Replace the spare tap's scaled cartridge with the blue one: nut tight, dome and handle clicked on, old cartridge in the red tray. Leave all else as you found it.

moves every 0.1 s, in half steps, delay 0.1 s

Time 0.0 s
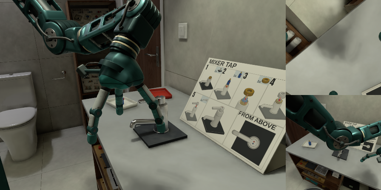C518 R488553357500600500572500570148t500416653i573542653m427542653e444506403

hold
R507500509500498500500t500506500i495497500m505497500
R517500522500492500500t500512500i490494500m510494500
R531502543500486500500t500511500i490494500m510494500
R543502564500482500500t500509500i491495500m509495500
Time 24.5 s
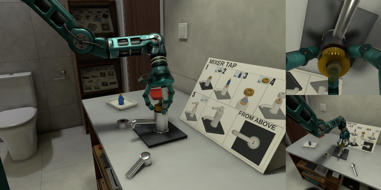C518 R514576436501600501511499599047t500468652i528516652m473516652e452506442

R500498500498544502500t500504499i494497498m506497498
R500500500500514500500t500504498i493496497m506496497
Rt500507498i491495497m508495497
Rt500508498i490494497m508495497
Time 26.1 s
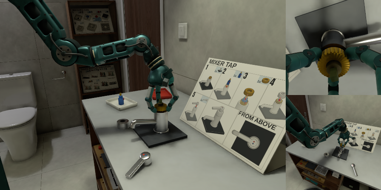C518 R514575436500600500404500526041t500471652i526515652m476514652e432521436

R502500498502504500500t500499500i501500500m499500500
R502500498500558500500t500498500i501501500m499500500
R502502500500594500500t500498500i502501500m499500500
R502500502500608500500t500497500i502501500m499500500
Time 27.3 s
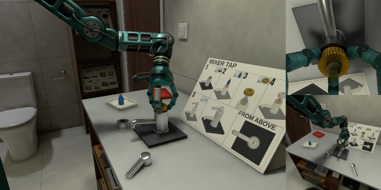C518 R514575436500600500520500598043t500470652i527516652m476514651e455502443

R498500502500404500500t500508498i489494496m509495497
R498500500500390500500t500509497i489493496m509495497
R498500500500388500500t500510497i488493496
R500500498502388500500t500511496i487492495m511494496
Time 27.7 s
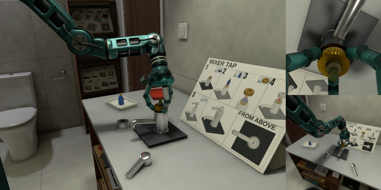C518 R514575436499600500452499588042t500470652i526515652m477514652e441515441

R500500498502388498500t500512496i486492495m512493495
R500500498500388498500t500512496i485491494m513492495
R502500498500404498500t500507498i491494497m508495497
R502498498502446498500t500501500i499499500m501499500
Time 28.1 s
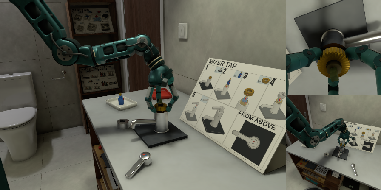C518 R514575436499600500404499528041t500471652i526515652m477514652e432520436

R502498498502496498500t500499500i501500500m499500500
R502500498500552500500t500499500i501501500m499501500
R502500500500592500500t500498500i502501500m499501500
R502500500500606498500t500497500i503501500m499501500
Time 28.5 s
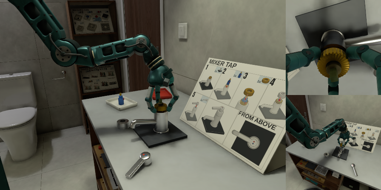C518 R514575436500600501422499563047t500468652i528516653m474515652e434519437

R502500502500610500500t500497500i503502500m498501500
R502500502500612500500i502501500m498501499
R502498500498612500500t500504500i496498500m502499500
R500498500498610502500t500506499i492496498m507496498
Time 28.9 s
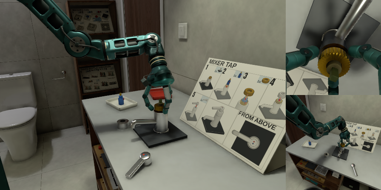C518 R514575436500600500494500600047t500468652i528516653m473515652e447511442

R500498500500596502500t500501500i499500500m499500501
R500498500500558500500t500501500i497499499m501499500
R500500500500508500500t500509497i488493496m510494496
R500500502500450502500t500517494i478488491m520488491
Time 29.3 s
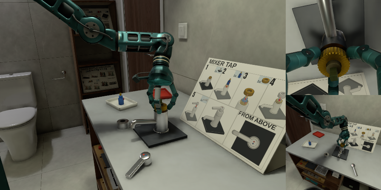C518 R514575436500600500527500596043t500470652i527515652m476514652e455503443

R500500502500406500500t500520492i474485487m523487488
R498500502500390500500t500518493i477487489m520488490
R498500500500388500500t500516493i479488490m518490491
R500500500502390500500t500515495i481489492m516491493
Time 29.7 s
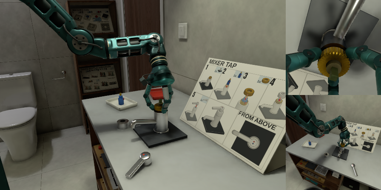C518 R514575436499600500444499583041t500471652i526515652m477513651e442514441

R500500498502390498500t500514495i482489492m515491493
R500500498502388498500t500513495i483490492
R500500498500402498500t500508497i488493495m510494496
R502498498500442498500t500502499i497498499m503499499
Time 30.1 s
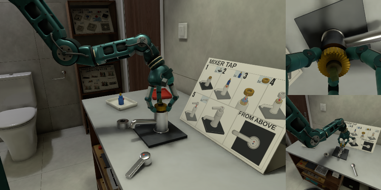C518 R514575436500600499403500523042t500470652i526515652m476514651e432521436

R502498498502492498500t500499500i501500500m499500500
R502500498502548500500t500499500i501501500
R502500500502590502500t500498500i502501500m500500499
R502500500500606500500t500497500i502501500m499500500
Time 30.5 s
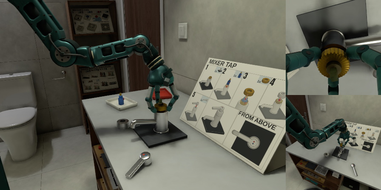C518 R514575436499600501415499553046t500469652i528516652m474515652e434519437

R502500502498610500500t500496500i503502500m498501500
R500500502498612500500t500498500i502501500m498501500
R500498500498612500500t500503501i497498500m501499501
R500500500500610500500
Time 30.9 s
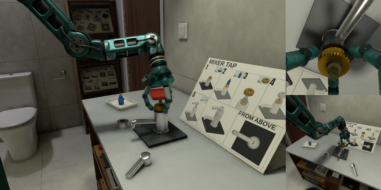C518 R514575436500600500482500598050t500466652i530517652m473516652e446511442

R502498500500600500500t500504500i496498500
R500498500500562502500t500504499i495497499m505497499
R500498500500524502500t500510496i487493495m512493495
Rt500516494i480489491m519489491
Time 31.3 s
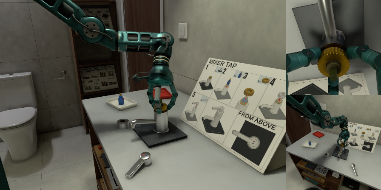C518 R514575436500600500531500595043t500470652i527515652m476514652e456502443

Rt500514495i482490492m517490492
Rt500512496i483490493m516491493
Rt500511496i485491493m515492493
Ri485492494m514492494
Rt500510496i486492494
R500496502
Rm513493494
hold
Rt500511496i485491494m514492494
hold
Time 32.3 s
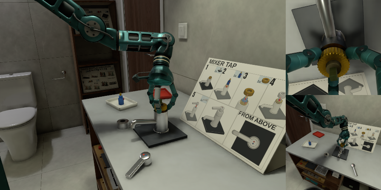C518 R514575436500600500531500595042t500471652i526515652m476514652e456501443

hold
R500496502500472500500
R500498502500426500500
R500498502500398500500
R500496502500390498500
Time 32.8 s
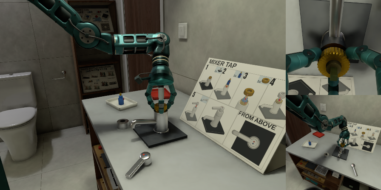C518 R514575436499600500485500599042t500471652i526515652m476514652e448510442

R500498500502388498500
R500498500502390500500
R500498500500390498500
R500498500500390498500t500510497i485492494m513493495
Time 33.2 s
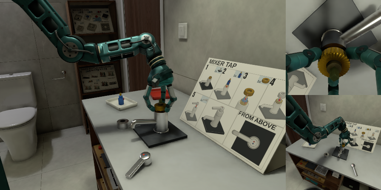C518 R514575436499600500417499555042t500471652i526515652m476514652e434519438

R502498500500418498500t500505499i493496498m506497498
R502498500500460498500t500499500i499500500m501500500
R502498500500514500500i501500500m499500500
R502498500500568502500t500498500i501500500m499501500
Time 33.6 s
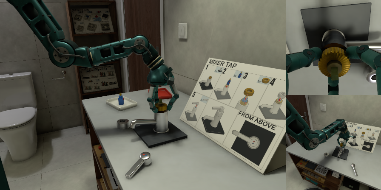C518 R514574436500600500404500527045t500470652i528516653m475515653e432521436

R500500500500598502500t500497500i501501499m499501499
R498502500500610500500t500496500i502501499m497501499
R498502500498612500500i502501499
R500500498496614500500m497502500
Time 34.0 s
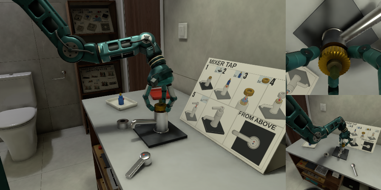C518 R514575437500600502450499586050t500466652i530517652m473516652e440515440

R500500498498614502500t500504501i497498501m502499501
R500500498498612502500t500504501
R498498498498588502500t500504500i496498500
R498498498498544502500m502499499
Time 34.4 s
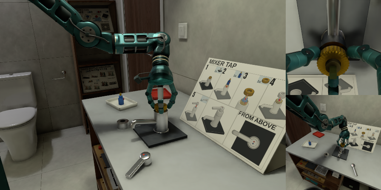C518 R515575436501600500525499597047t500468653i528516653m474515652e455503443

R498498500500488502500t500509497i490494496m509495496
R498498502500434500500t500515495i482490493m516491493
R498500500500400500500t500516494i481489492m516491493
R500498500500390500500t500515494
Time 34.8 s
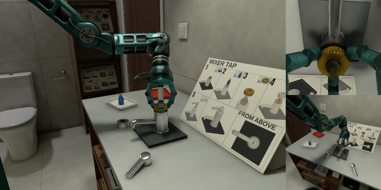C518 R514575436499600501477499597041t500470652i526515652m477513651e448510442

R500500500500388500500t500513495i484491493m514492494
R500500500500388498500i485491493m513492494
R500498500500390498500t500512496i485491494m513493495
R500500498500390498500t500511496
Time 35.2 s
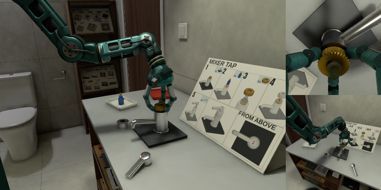C518 R514575436499600500412499548041t500471652i526515652m477513651e435519438

R502498498500414498500t500506498i492496497m506496498
R502498498500456498500t500499500i499500500m501500500
R504498498500510500500i501500500m499500500
R502500498500562500500t500498500i501501500m499500500
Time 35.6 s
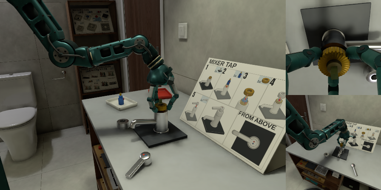C518 R514574436500600500403500526045t500470652i528516653m475515652e432521436

R500502500500596500500t500498500i501501500m499500499
R500500500500608500500t500497500i502501500m499501499
R500500500498612502500t500497500i502501500m498501500
R500500500498612502500m497502500
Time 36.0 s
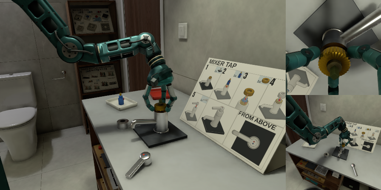C518 R514575436500600501457499590050t500466652i530517653m473516651e440516440

R500498500498612502500t500504500i496497500m502499501
R500498500498612502500t500508498i490494497m508496498
R500498498498590502500t500501500i499499500m499500501
R498498498498548502500t500502499i497498499m501500500
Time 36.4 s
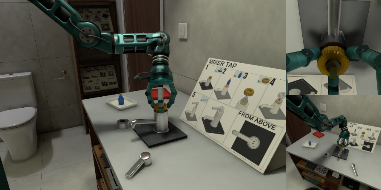C518 R515575436500600500524500597044t500469652i527516652m476514651e455503443

R498498500500496500500t500512496i485491494m512493495
R498500502500440500500t500521492i473484487m524486488
R500500502500402500500t500525489i469482482m527484484
R500498500500390500500t500523490i472483484m524486486
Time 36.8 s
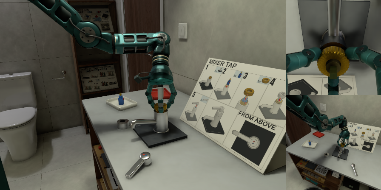C518 R514575436500600500479499598040t500470651i525515652m478513651e448509442

R500498500500390500500t500521491i474485486m522487488
R500500498500390500500t500519493i476486488m520488490
R500500498500388498500t500518493m519489490
R500500498502388498500i477486489m519489491
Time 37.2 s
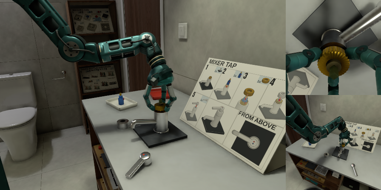C518 R514574436499600500419499558040t500471651i526515652m478513651e435519438

R502498498502410498500t500510497i487492495m511494496
R504498498500452498500t500501500i499499500m501499500
R504498498500504500500t500499500i501500500m500500499
R504500498500558502500t500498500i501501500m499500500
